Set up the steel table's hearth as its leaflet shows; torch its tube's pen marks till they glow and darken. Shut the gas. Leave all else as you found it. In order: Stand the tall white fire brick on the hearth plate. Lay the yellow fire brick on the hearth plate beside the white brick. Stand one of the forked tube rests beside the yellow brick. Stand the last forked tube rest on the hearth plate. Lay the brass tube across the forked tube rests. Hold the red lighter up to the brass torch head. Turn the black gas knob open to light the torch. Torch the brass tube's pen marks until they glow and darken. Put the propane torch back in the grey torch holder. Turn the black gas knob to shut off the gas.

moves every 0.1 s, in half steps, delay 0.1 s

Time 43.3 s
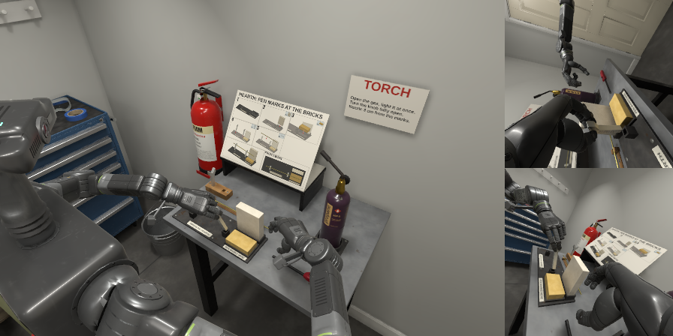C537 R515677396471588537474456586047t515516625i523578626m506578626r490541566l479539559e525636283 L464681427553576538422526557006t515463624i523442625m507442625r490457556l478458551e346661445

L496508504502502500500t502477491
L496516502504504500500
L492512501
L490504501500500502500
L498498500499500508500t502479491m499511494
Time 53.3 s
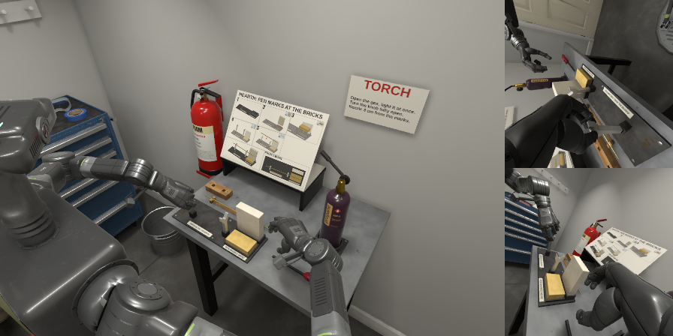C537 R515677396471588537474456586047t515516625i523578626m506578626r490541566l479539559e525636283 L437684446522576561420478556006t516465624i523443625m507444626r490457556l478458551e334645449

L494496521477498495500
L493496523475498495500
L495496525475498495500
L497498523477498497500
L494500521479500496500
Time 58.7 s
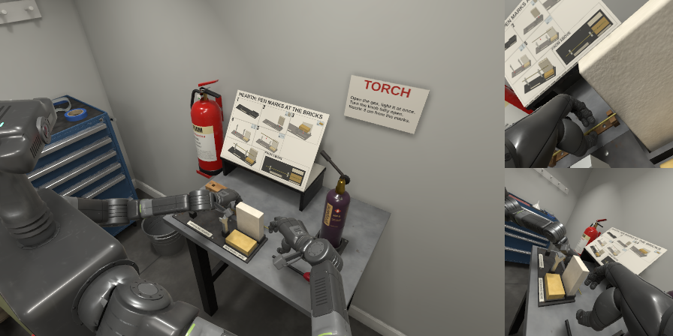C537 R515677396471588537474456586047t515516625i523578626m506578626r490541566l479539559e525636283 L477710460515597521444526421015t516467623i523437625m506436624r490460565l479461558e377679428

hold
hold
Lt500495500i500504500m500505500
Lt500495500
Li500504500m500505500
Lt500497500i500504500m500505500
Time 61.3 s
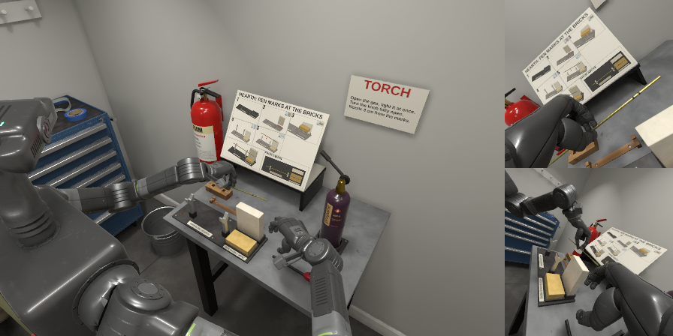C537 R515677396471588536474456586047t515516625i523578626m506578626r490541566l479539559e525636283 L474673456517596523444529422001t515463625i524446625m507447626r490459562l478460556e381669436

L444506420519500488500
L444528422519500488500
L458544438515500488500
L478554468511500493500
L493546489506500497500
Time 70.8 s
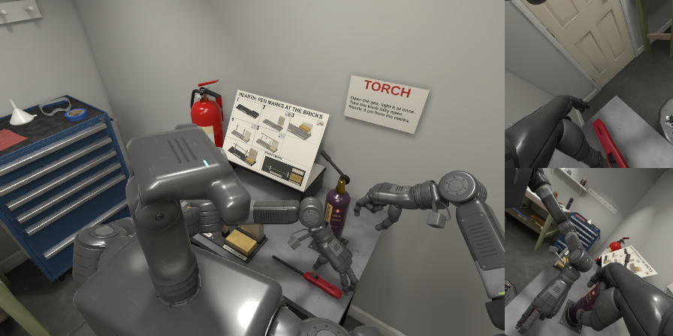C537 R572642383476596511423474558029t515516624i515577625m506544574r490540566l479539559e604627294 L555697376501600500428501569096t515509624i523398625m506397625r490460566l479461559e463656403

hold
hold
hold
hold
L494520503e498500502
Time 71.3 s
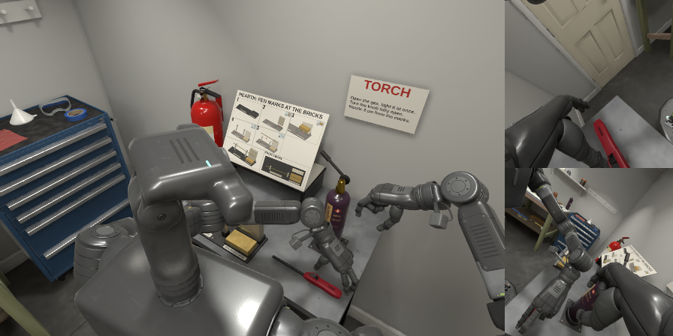C537 R573642383476596511423474558029t515516624i515577625m506544574r490540566l479539559e604627294 L555697376500600500428500569096t515509624i523398625m506397625r490460566l479461559e463656403

L491542507e495498505
L491546509e495496505
L495540507500498500500e498492504
L496534502e502492504
L496528500e504492504
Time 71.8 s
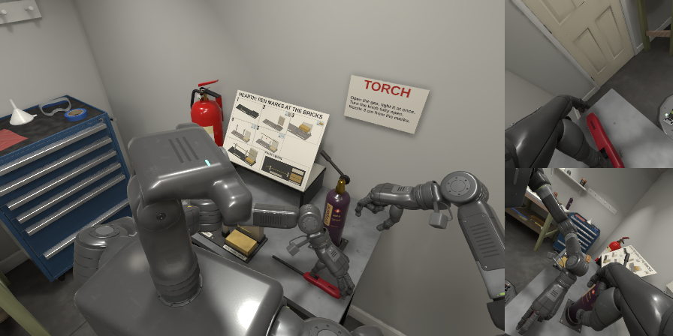C537 R573642383476596511423474558029t515516624i515577625m506544574r490540566l479539559e604627294 L554707378500600500427500569096t515509624i523398625m506397625r490460566l479461559e462655404

L496514500e504494502
L498504498
hold
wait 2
Lt500497500i500502500m500502500
Lt500491500i500507500m500508500
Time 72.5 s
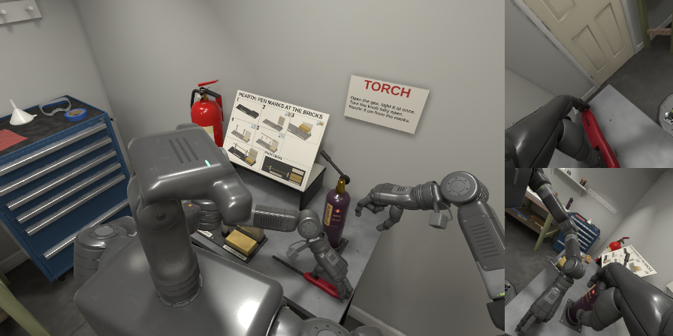C537 R573642383476596511423474558029t515516624i515577625m506544574r490540566l479539559e604627294 L554711378500600500427500568096t515509624i523398625m506397625r490460566l479461559e462654405

Lt500488500i500511500m500512500
Lt500499500i501500500m501500500
Lt500495502i500499501m500499500r500500498l500500499
Li499501501r500500497l500500497
L496494500t500492501i499504500m500504500
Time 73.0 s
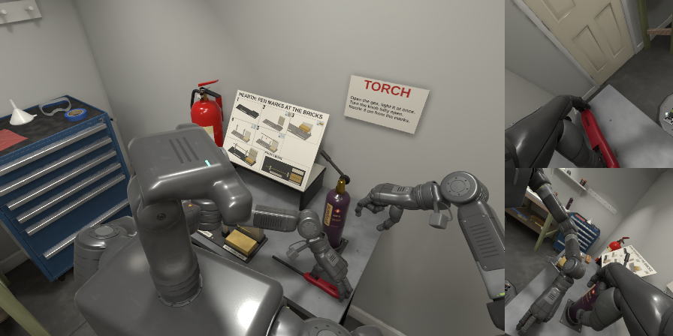C537 R573642383476596511423474558029t515516624i515577625m506544574r490540566l479539559e604627294 L554711378500600500427500569090t515506624i524400625m506400625r490460566l479461559e462654405

L496480500t500493501i499505501r500500497l500500498
R498496502 L498464500502502500500r500500497l500500498
R499488524496500496500 L496446500506508497500l500499498
R500480550493500493500 L492436501513514494500r500499498
R501472578489500489500 L486444504521524493500
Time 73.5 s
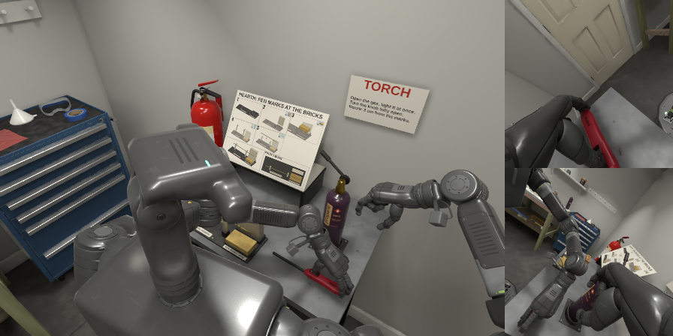C537 R574641385477597510423475558029t515516624i515577625m506544574r490540566l479539559e604627297 L554704378501600502429499570088t515504625i524401626m506401625r490460561l479460555e462651407

R505466594486500486500 L484458504527530493500
R506462600486500486500 L482466504531534490500i500503500r499499499l500500499
R504464600484500486500 L483470506533534488500e498462514
R495470597482498480500 L482472504531534490500
R483478593481498474500 L484474502529534491500
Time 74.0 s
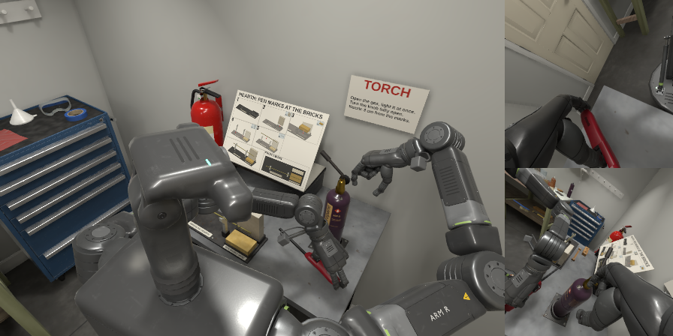C537 R576634409487599497421491560029t515516624i515577625m506544574r490540566l479539559e596619329 L551693380513596525450485585088t515504625i524401625m506401625r490459559l478459554e461641411

R457498582474496465500 L482474504529532491500
R437522564469494455500 L481474506531532490500
R444538537473496461500 L481474506531534490500
R469546512485498474500e465500528 L483474506533536490500
R495544495492498487500 L485474506533536490500
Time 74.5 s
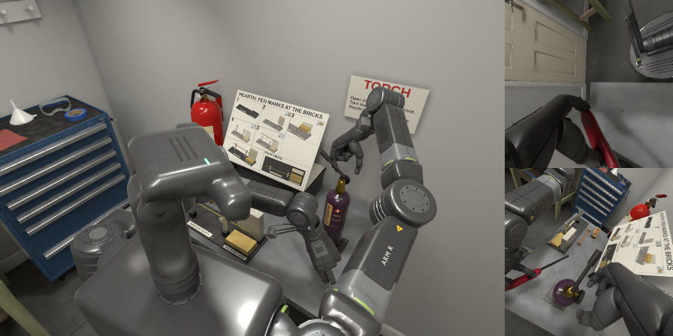C537 R567636428517595473422530555029t515516624i515577625m506544574r490540566l479539559e571605358 L547686383533584544475463589088t515504625i524401625m506401625r490459559l478459554e458634414

R503534490497498494500 L487474506531534490500
R501520492 L485474508531534490500
R498506496500500498500 L483474510533534490500
L481472512531534490500e475470513
L482468516529532491500e471468513
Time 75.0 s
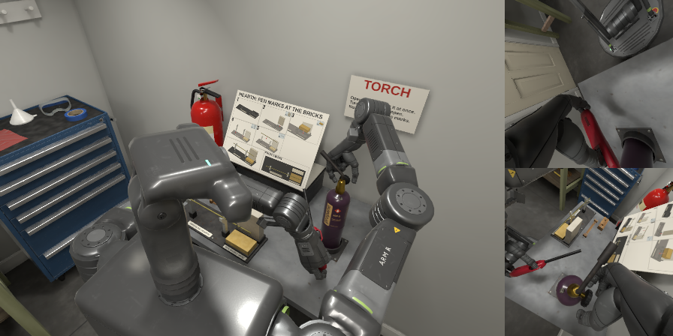C537 R567644427524592469424537553029t515516624i515577625m506544574r490540566l479539559e572608357 L545679385557564552499438578088t515504625i524401625m506401625r490459559l478459554e454626417

L485460524527530491500e471464511
L488452532525528491500
L492448537517520494500
R498498498 L497446541510510497500
L500454536
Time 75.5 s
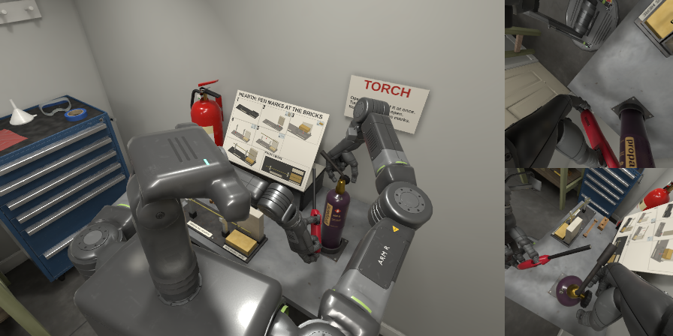C537 R567644427524592469424538553029t515516624i515577625m506544574r490540566l479539559e572608357 L542667393574547548511421560088t515504625i524401625m506401625r490459559l478459554e445617420

L499462528
L500476516
hold
Lt500494501i499504501
hold
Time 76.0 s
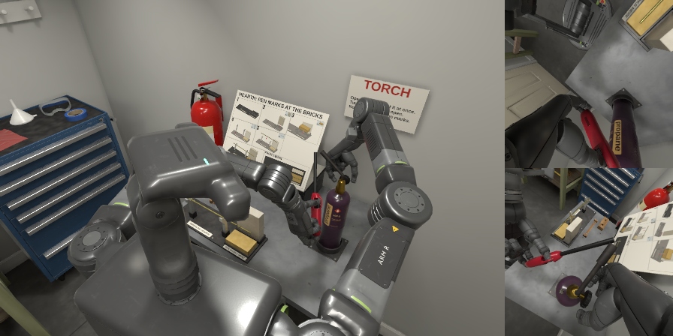C537 R567644427524592469424538553029t515516624i515577625m506544574r490540566l479539559e572608357 L543659399575546547512420559088t515504625i524401625m506401625r490459559l478459554e442613421

hold
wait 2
R498498496 L498498496
hold
hold
R498496496500498500500t500502500i499499500 L500498498504502498500
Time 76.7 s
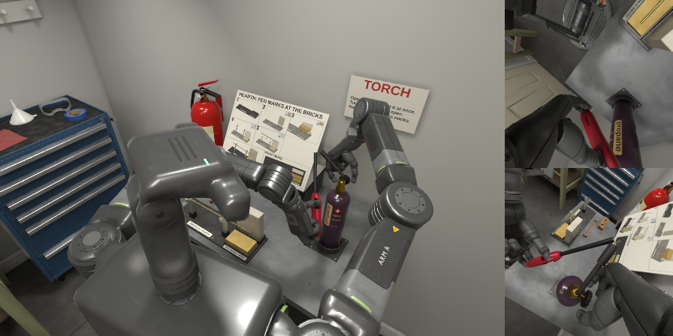C537 R567644427524592469424538553029t515516624i515577625m506544574r490540566l479539559e572608357 L543659399575546548512420559088t515504625i524401625m506401625r490459559l478460554e443613421

R500496496500496500500t500508500i499493500 L502498496t500485501i499508501m501508500
R500496498500496500500t500512500i500488500 L502498496502500498500t500471501i498515502m501515500
R498496498t500512500i501488500 Lt501460498i498521502m500521499r500499499l501500499
Rt500502499i500497499 Lr500499498l500499498
Rt501513496i502488496m500500498r500501498l500501499 Lt501464497i498520501m500520499r500499498
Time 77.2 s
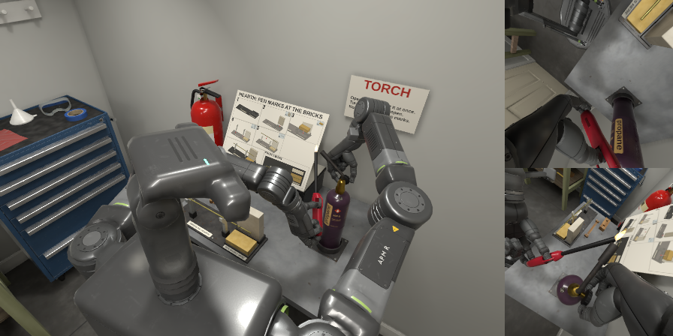C537 R567643426525592470422538551016t515525625i515568626m506544574r490540566l479539559e572608357 L543659399576544548511419557079t515499625i523404626m506404625r490458559l478459553e443613421

Rt503526491i504475490m500500497r500500497l501500497 Lr500499498
Rt504534487i506468486m500500497r500500497l501501497
Rt504532487m500500497r500500497 Lt501464496
Rt504534486i506467485m500500497r500500497l501501498
Rm500500497r500500497l500500498
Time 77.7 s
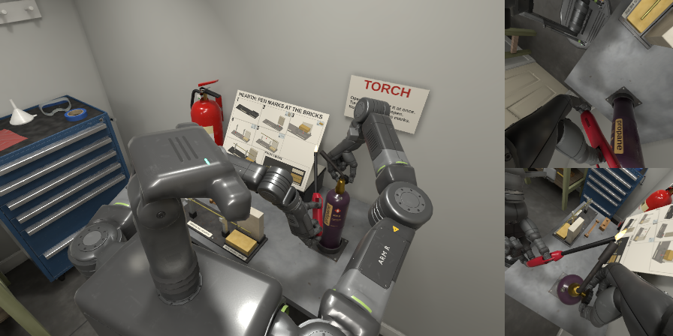C537 R567644426525592470422538551013t515527624i515566625m506544571r490540563l479540556e572608357 L543660399576544548511419558079t516498625i523405626m506404626r490457556l478458552e443613421

Rt504533487i506466485m500500497r500500497l500500498
hold
Rm500500497r500501497l500501498
hold
R498496496502500504500m500500497l500501498
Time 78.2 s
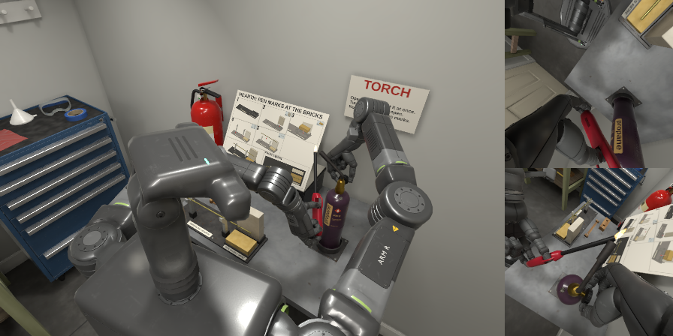C537 R567643427525592470423538551013t515528624i516567625m507544566r490540559l479540553e572608357 L543659399576544548511419558079t516498625i523405626m506404626r490457556l478458551e443613421

R500494496510502513500m500501498r500501498
R501494494519504526500
R505496491529504539500
R507498491538504548500m500500499r499502499l500501499
R507498491542504549500
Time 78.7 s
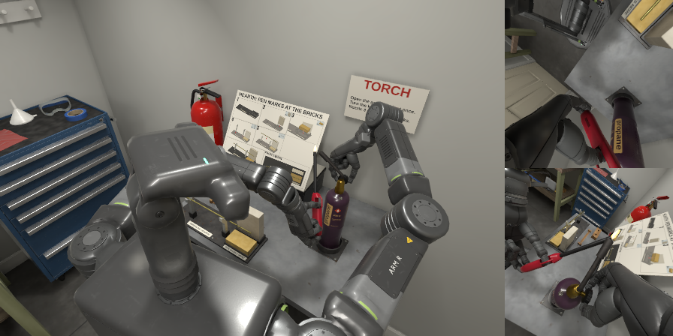C537 R567643426508598482419517556013t514528623i517568625m507545563r490542556l478541551e580613351 L543659399576544548511419558079t516498625i523405626m506404626r490457556l478458551e443613421

R507500489542504547500t507531487i505464484e552566431
R507500489544504547500
R505502491544504547500
R503504492544502549500
R501504492542502549500 Lt500464497l500500499
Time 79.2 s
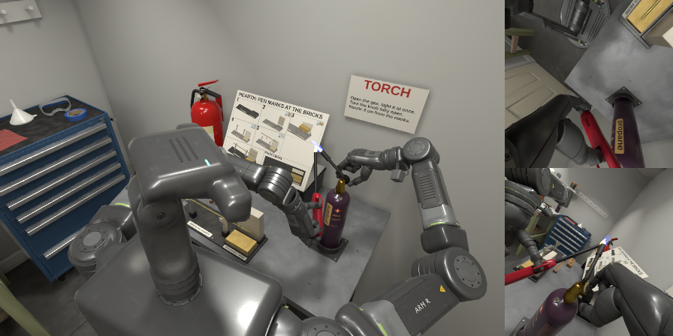C537 R568643426465591522426459554013t515528623i515567625m507545562r490543555l478542550e593632333 L543659399576544548511419558079t516498625i523405626m506404626r490457556l478458551e443613421

R503506494540502552500
R502506496538500552500
R502506496536500552500
R500508496537500554500e445588513
R500508496537500554500e425588531
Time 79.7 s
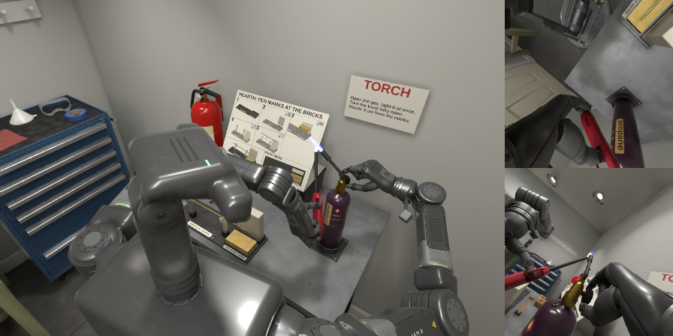C537 R569644425431553550457415531013t515528623i515567625m507545562r490543555l478542550e589654326 L543659399576544548511419558079t515498625i523405626m506404626r490457556l478459551e443613421

R498510498536500552500e414578542
R494508499531500543500e421556544
R492506499524498533500e434534540
R494504499514498520500e461514527
hold
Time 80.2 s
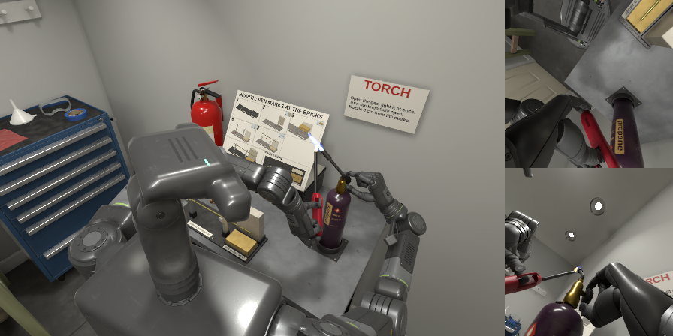C537 R569644425419504559497400502013t515529623i515568626m507545562r490543555l478542550e570672335 L543659399576544548511419558079t515499625i523405626m506404626r490457556l478459551e443613421

L498498498
hold
Rt504523492i505472489 L498502496t500468498i498517501m501517499r500500499
Rt501508498i501490498 L496518482500500502500t500477500i498512501m502512500
Rt500499500i500501500 L494538464498500504500t499483500i499509501m502509500
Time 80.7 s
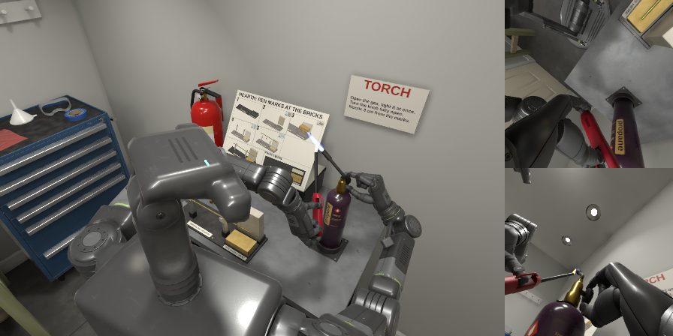C537 R569644425419499559500400499013t514529623i515568626m507545562r490543555l478542550e568672337 L543660399576544548511419557079t515499625i523405626m506404626r490457556l478459551e443614421

Ri500501500 L496554452493494507500t500487500i499506500m501507500
Rt501498500i501501500 L500562446485484510500t500490500i498505500m501506500
Rt501498500i501501500 L505554455477476511500t500492501i498504500m501505500
R496496498498500498500t500494500i500504499m500499502r500499501l500499501 L508540469473472509500t500492501m501505500
R494494501490500487500t500492501i500506499m500499506r500499502l501497503 L510528481469470510500t501492501i499504501m500504500
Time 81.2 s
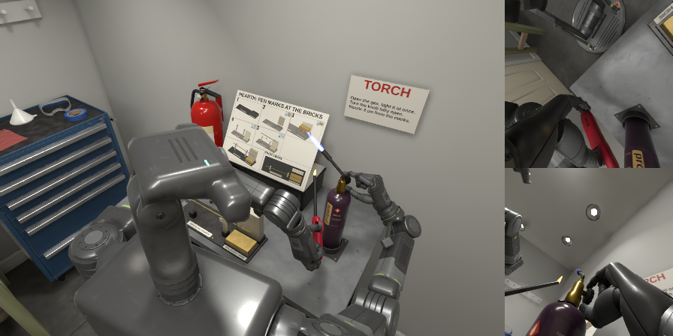C537 R569645425419500558500400500017t514526623i515572626m507545562r490543555l478542550e568672337 L543674387567554550510426567084t514502624i523403625m507403625r490457556l478459550e452621418

R494490501481498472500i500503500m500498507r500498506l500499504 L510522485469468510500t501492501i499503501
R494486503471498459500t501495501m500499507r500499504l500500505 L511520489469466510500r500500501l501500501
R492484503466500450500i500499500m500500506r500499507l501499505 L511518489469466510500t500493501e517520490
R492486501463500446500t501499500l501500503 L511518491469466510500r500500501
R492486501461500446500r500499503 L513520490469468508500r500500501l501500501
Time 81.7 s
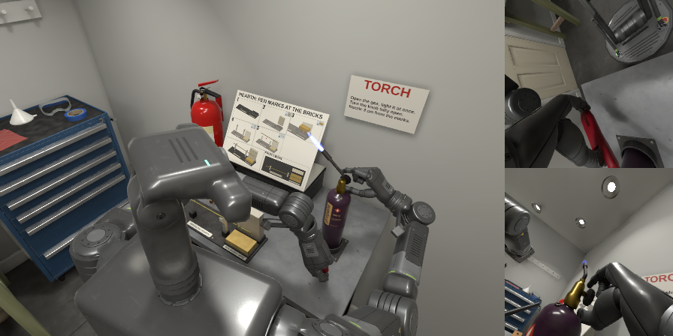C537 R568644426423533554473406519026t515518624i515576626m507543572r490541562l478540556e577666333 L546682383546575549492449586086t515503624i524402626m506402625r490457556l478459551e457628415

R490488503462500448500r500500502l500500502 L511520491469468508500t500493501m501504500r500501501
R491488505463500446500l500500501 L511518493469466510500l500500501
R488488503461498446500l500499501 L511520493469466510500i499503500
R490490503460498450500 L511520493469468508500r500500501
R489492505458498453500 L511520493469466510500l501501501
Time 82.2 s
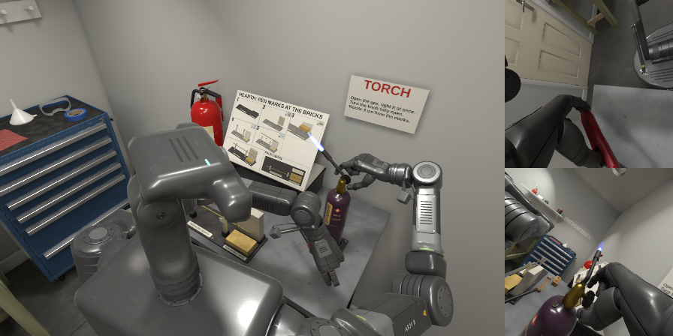C537 R567644426452582532433442547027t515518624i515575625m507543574r490540566l478540559e587648335 L549689381524590535468474591087t515504624i524402625m507402625r490458558l478459552e460636413

R489492507456498453500 L511520493469466510500
R489492507456496451500e473408560 L511520493469466508500
R489494505458496453500e463414559 L509524493469468508500
R488494503465496458500 L509530493471468509500
R490496503474496469500 L509540493475472509500
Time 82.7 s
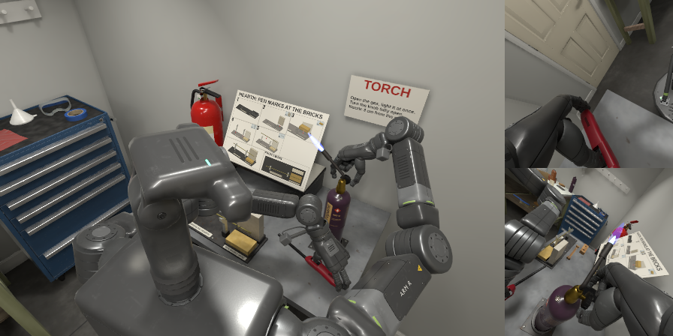C537 R567643427493600493418498558027t515518624i515575625m507543574r490540566l478539559e582625349 L552696378508599511441496581087t515504624i524402625m507402625r490458559l479460553e461645409

R494498501486498482500 L505556495484482504500e502534486
L502562498494492501500
L498548498
L498526498
hold
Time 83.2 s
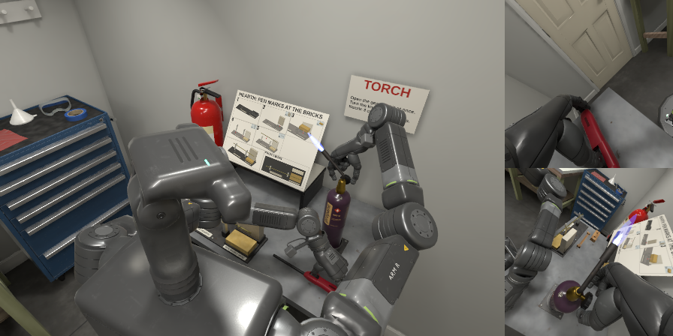C537 R567643427509598480419518555027t515518624i515575625m507543574r490540566l478539559e576619355 L554710377503600499430503571087t515504624i524402625m507402625r490458559l479460553e461654405

hold
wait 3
L498498498
Lt500497500i499502500m500502500
Lt500499500i500500501m500501500
Lt500501500i500499500m500499500
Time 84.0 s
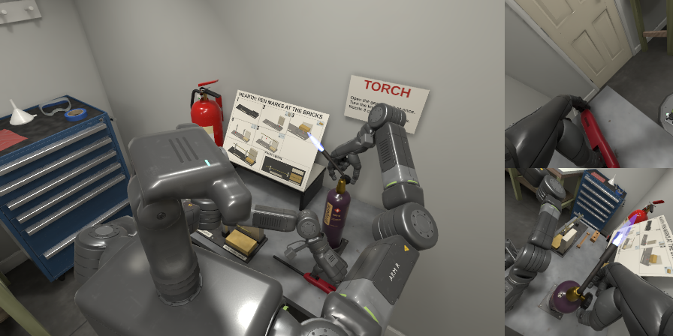C537 R567643427508598481419518555027t515518624i515575625m507543574r490540566l478539559e576619355 L554711377503600499430503572088t515505624i524402625m507401625r490458559l479460553e461654405

Li500499500m500498500
Lt500501500i500498499m500498500
Lt500502500i500497500m500497500
Lt500504500i500496500m500497500
Li500498500m500499500
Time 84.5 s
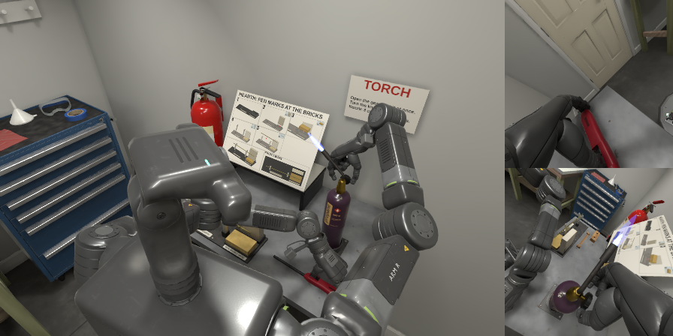C537 R567643427508598481419518555027t515518624i515575625m507543574r490540566l478539559e576619355 L554711377503600499430503572093t515507624i524399625m506398625r490458559l479460553e461654405

hold
hold
hold
Lt501500500
L498486500
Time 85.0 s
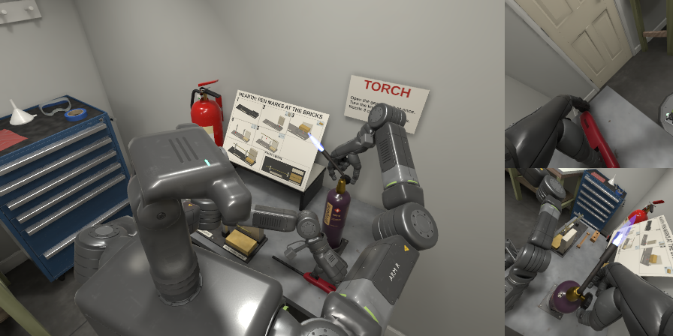C537 R567643427508598481419518555027t515518624i515575625m507543574r490540566l478539559e576619355 L554711377503600499430503572096t515510624i524397625m506397625r490458559l479460553e461654405

L496466500t501499500
L493444505496494498500t500499500
L484430516488484497500r500500502l500500502
L470432534477470497500i500501500l500500503
L456446552467456496500l500500503e418502536
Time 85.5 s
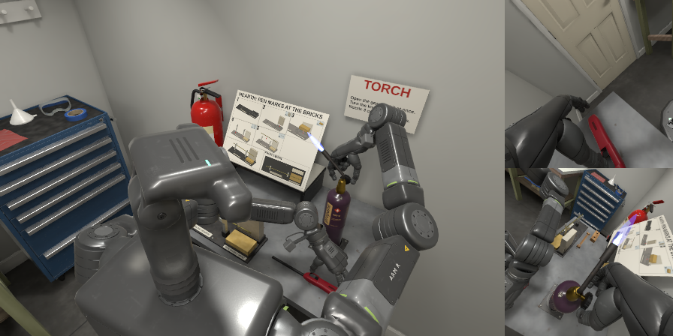C537 R567643427508598481419518555027t515518624i515575625m507543574r490540566l478539559e576619355 L553701378504600495426506567096t516509624i524397625m506397625r490458559l479460554e458651409

L449460560459448495500r500500502l500500503e399514530
L445464563457442493500
L447466561459442493500r500500502l500500502
L451466562457442493500r500500502
Rt499501500 L459466561457444493500
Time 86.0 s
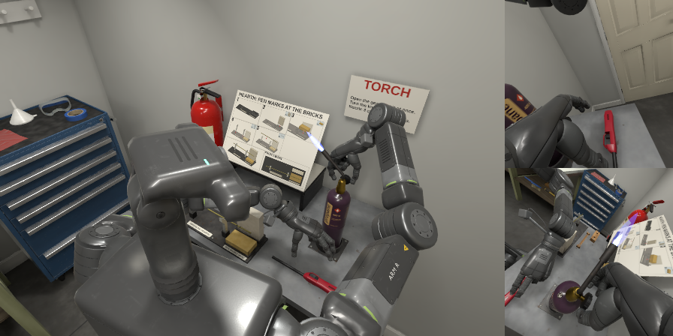C537 R567643427509598481419518555027t515517624i515575625m507543574r490540566l478539559e577619355 L541689393519592466406527520096t516509624i524398625m506397625r490458563l478460558e432654416

L469466560457442493500r500501501l500501501
L483466558459442495500r500501501e445494498
Rt500502500 L497468559459444495500r500501501l501501501e464488502
L511466559457442493500r500501501e482494500
L523466558457442493500t499499500r500501501e499512494
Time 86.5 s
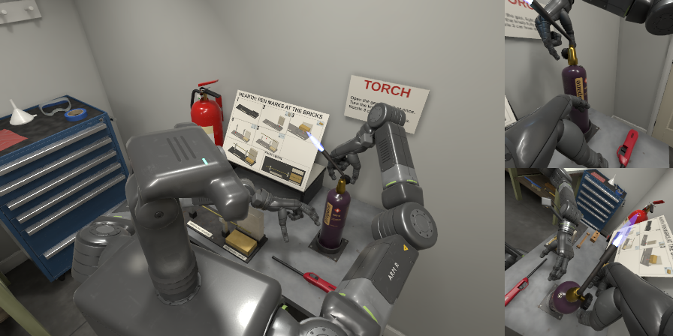C537 R567643427509598481419518555027t515517624i515575625m507543574r490540566l478539559e577619355 L535679409548573451414528458096t516509624i524398625m506397625r490459565l478461559e414655416

L533464555459444493500
L538470550459446495500r500500501
L547480541463450494500
L559494525471458495500
Rt500502500 L569512506479470496500
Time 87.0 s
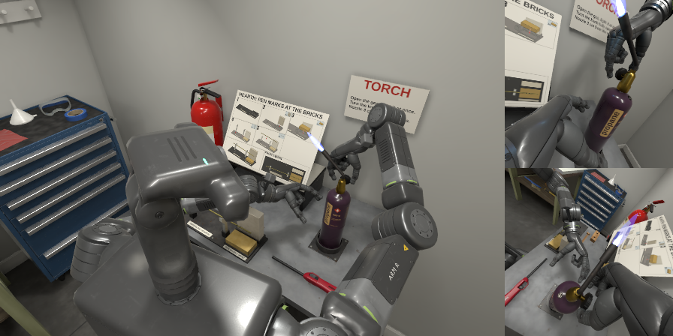C537 R567643427509598481419518555027t515518624i515575625m507543574r490540566l478539559e577619355 L546671424575551458448507415096t515508624i524398625m506397625r490460566l479461560e420664411

L573526485490484499500
L565534474
L551528474
L532518482
L511506491
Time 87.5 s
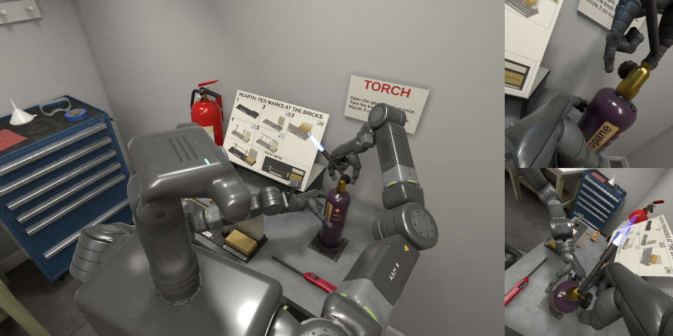C537 R567643427509598481419518555026t515519624i515575625m507543574r490540566l478539559e577619355 L563677422581547465460500408096t515508624i524398625m506397625r490460566l479461560e438672403

L502500496
hold
Rt501503500
hold
hold
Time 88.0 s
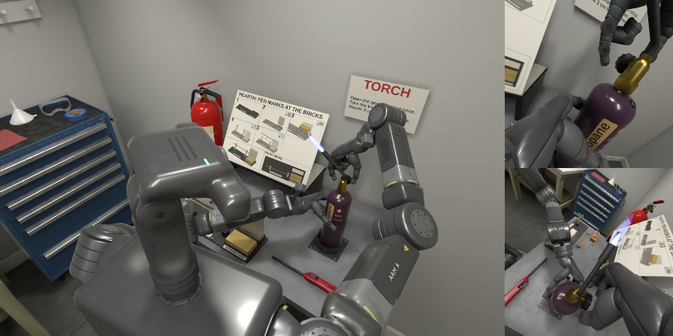C537 R567643427509598481419518555027t514517625i515575625m507543574r490540566l478539559e577619355 L565678421581547465460500408096t515508624i524398625m506397625r490460566l479461560e440673402

hold
Rt501504500 L498496500r499500501
hold
L498496498
hold
Ri500497500 Lt500495501i500505501m500503500
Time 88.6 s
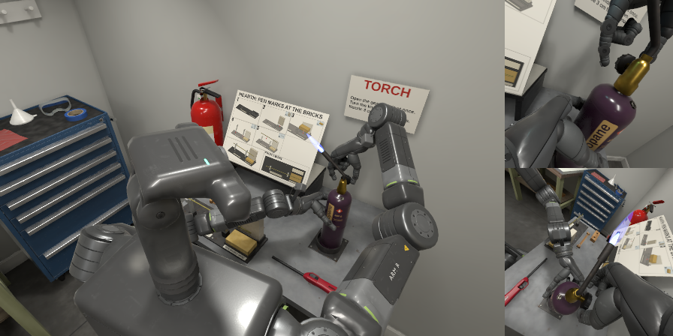C537 R567643427509598481419518555027t515518625i515575625m507543574r490540566l478539559e577619355 L565678421581547465460500408096t515508624i524398625m506397625r489460566l479461560e440673402

R502498496502502500500t501502500i500491500 Lt500489501i500510501m500509500r501500500
R507498495502504502500t500501500i500488500 Lt500487500i500513500m500512500
Rt500503500i500496500l501500500 Lt500493500i500507500m500507500
Rt501514498i501492498m500500499r500500499l501500499 Lt500493500m500503500r500500499l500500499
Rt502527493i503481493m500500497r500500497l501500497 Lt501480500i499506501m500507500r500500497l500500497
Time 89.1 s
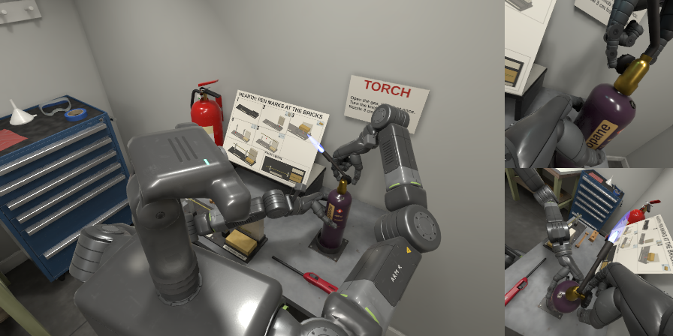C537 R568643426507598481419517557020t515520625i515566626m507543574r490540566l479539559e578619354 L565678421581547465460500408073t515498624i524410626m506408625r490460566l479461560e440673402

R498498498502500502500t504536486i506469486 Lt502468498i499512501m500513499l501500497
R500498496509502511500t504536486i506468485m500500497r500500497l501500497 Lr500500497
R501496494521504524500i506467484m500500497r500500497 Lt501474497i499513499m500513498r500500497l501499497
R503496492532504536500m500500497l501501498 Lt501472496i499514499m500514498
R505498489539504544500m500500497r500500497l500500498 Lt501471496i499514499m500515498r500500497l500500498
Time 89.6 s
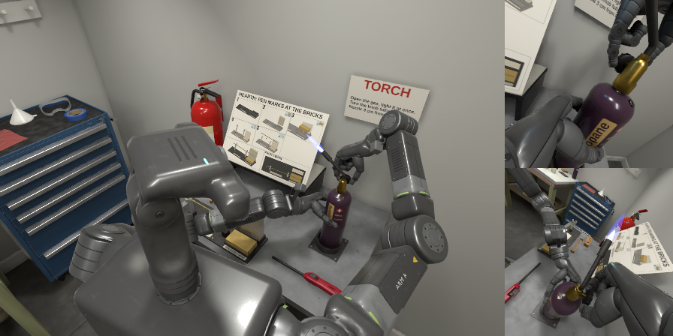C537 R568643426495600492419501559013t514527624i516565625m507544569r490540562l479539555e581623350 L565678421581547465460500408066t515493625i523413626m506411625r491460561l479460555e440673402

R505500489544504545500t505534487m500500497l500500498 Lt501472497i500512500m500513499r500500497l500500498
R505502489546502545500i505467485m500500497r500501497l500500498e525578441 Lt501476498i500510500m500510500l500500498
R503504492544502545500 Lt501480499i500507500m500508500r499499498l500499498
R503506492542502549500m500501498r500501498l500501499 Lt501483499i499507500m499507500
R503506494540500552500i507466484m500501498r500501498l500501499 Lt501484499i499506500r500499498l500499499
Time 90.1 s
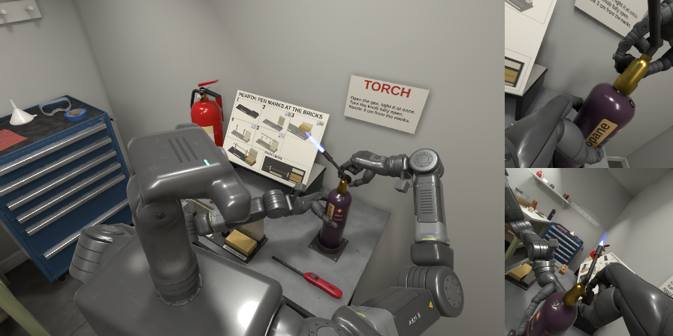C537 R569643426456585531432447551013t514527624i515566625m507544565r490541558l479540552e589643335 L565678421581547465460500408067t515494625i524412626m507411625r490459558l479460552e440673402

R504508496538500552500 Li499507500r500499499l500499499
R502510496538500552500
R502510496538502552500t506533487r499501499l500501499
R500510496533500544500 Lt501485500i500506500r500499499
R498510498524500533500
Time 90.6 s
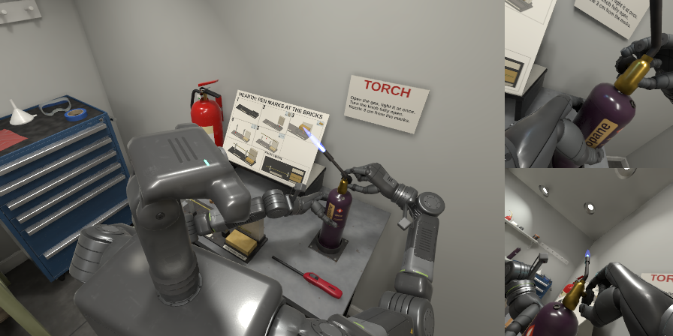C537 R569643425427541554467409525013t514527624i515566625m507545563r490542556l478541551e581663331 L565678421581547465460500408067t515494625i524412626m506411625r490458557l478459551e440673402

R496508500513500521500 Lm500506500r500498499
Lt502484499m500507499
Lt501482499i499507500m500508499
R494502499500498500500
Lt501483499
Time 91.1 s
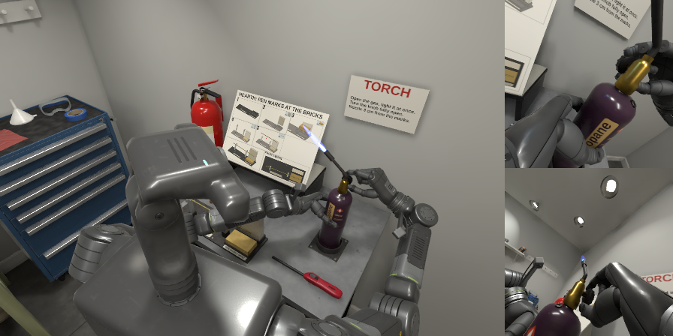C537 R570644425423527557478404517013t515528624i515566625m507545563r490542556l478542551e576668332 L565678421581547465460500408067t515494625i524412626m506411625r490457556l478459551e440673402

R494502501t504524492i505473490 Lt501488500i500505500m500505500
Rt501509498i501490498 Lt500496500i500502500m500502500
Rt500499500i499500500 Lt500501500i500499500m500499500
Ri498501499 Li500498500m500498500
Rt500498500i500500499 Lt500501500i500498500m500498500
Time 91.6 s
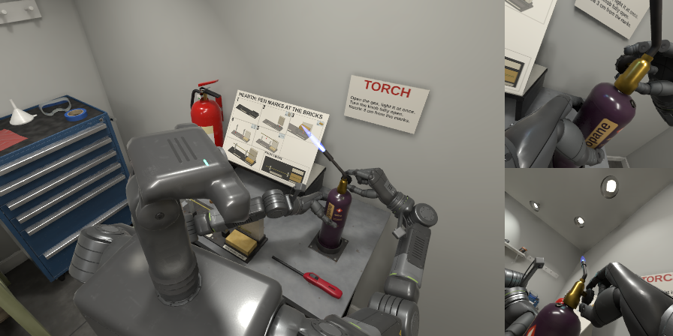C537 R569644425422527557478404517015t515527624i514570626m507545563r490542556l478542551e576668332 L565678421581547465460500408070t515496624i524411626m506410625r490457556l478459551e440673402

Rt500497500i500500499 Lt500502500i500497500m500498500
Rt500494500i501503500m500500502r500499501l500499501 Lt500506500i500494500m500495500r500501501l500501501
Rt500493500i501506500m500499506r501497503 Lt500511500i500489500m500490500r500500503l501502503
Ri501506500m500498507r500498506l500499504 Lt500510500i500493500m500491500r500501505l500502505
Rt500497501i500502500m499499507 Li500495499r500504506
